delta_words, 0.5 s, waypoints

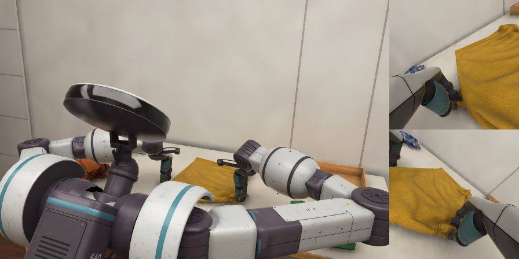R 197 662 1260, 0 100 1, 16 -1 99, 0, tips 23 47 154, 31 68 155, 6 63 155. L -111 667 1397, 1 100 1, -14 1 -99, 0, tips 18 -51 152, 32 -63 155, 6 -61 153. Base. Camera 1487, 1 30 96, 100 -3 0

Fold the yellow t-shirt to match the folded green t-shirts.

R down 4 away 1 tipnear 1t501523491i499486494m500492496 L left 24 down 4 away 4 tipaway 0t506480492i497516493m500504498 B500500500
